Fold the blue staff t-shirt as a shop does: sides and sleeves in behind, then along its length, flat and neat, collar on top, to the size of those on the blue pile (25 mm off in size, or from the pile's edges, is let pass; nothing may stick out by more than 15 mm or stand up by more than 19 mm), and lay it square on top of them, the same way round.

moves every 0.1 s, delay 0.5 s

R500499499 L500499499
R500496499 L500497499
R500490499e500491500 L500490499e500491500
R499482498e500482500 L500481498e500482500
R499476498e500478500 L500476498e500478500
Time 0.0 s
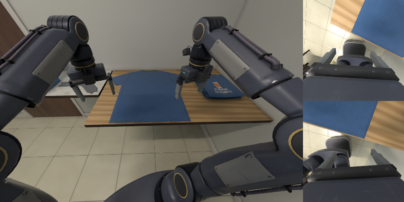C542 R542571342500600500593500537110e568538273 L445570338500600500593500537110e433539266 E478542

R500476499e500479501 L499477499e500480501
R500480499e500479500 L499480499e500479500
R500488499e500483498 L500488499e499483498
hold
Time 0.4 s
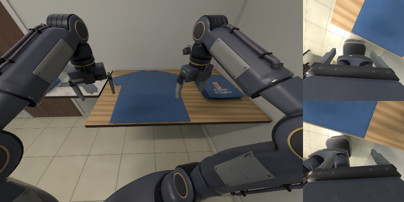C542 R542570342500600500593500537110e568538273 L445569338500600500593500537110e433539266 E478542

hold
hold
hold
hold
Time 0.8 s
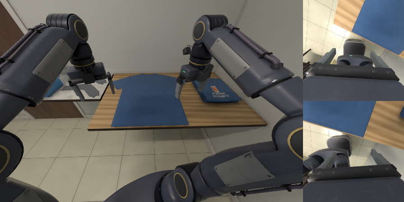C542 R542570342500600500593500537110e568538273 L445569338500600500593500537110e433539266 E478542

B503499500
B511497500
B524494500
B537491500
B548489500
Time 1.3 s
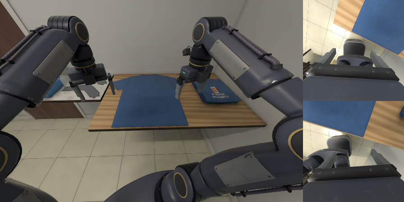C542 R542571342500600500593500537110e568538273 L445570338500600500593500537110e433539266 E478542

B555487501
B558486501
B559485500
B556486500
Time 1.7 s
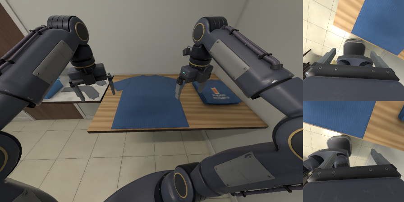C542 R542571343500600500593500537110e568538274 L445570339500600500593500537110e432539267 E478542

B551488500
B541490500
B527493500
B515496500
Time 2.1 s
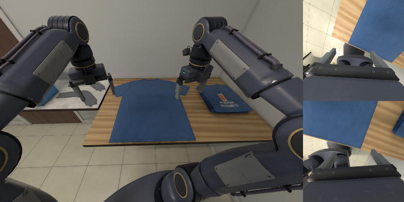C542 R542571342500600500593500537110e568538273 L445570338500600500593500537110e433539266 E478542

hold
hold
hold
hold
